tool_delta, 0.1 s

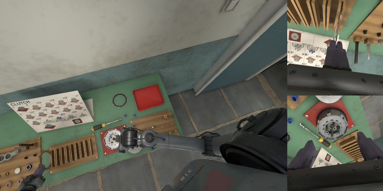R -128 793 29, -33 94 -1, -10 -5 -99, 94. L -616 888 -122, -21 71 68, -95 0 -30, 2. Base. Head -39 69. Camera 1774, 0 93 36, 100 0 0

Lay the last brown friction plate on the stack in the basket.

R500501500 L475493475500500500498 B500500500
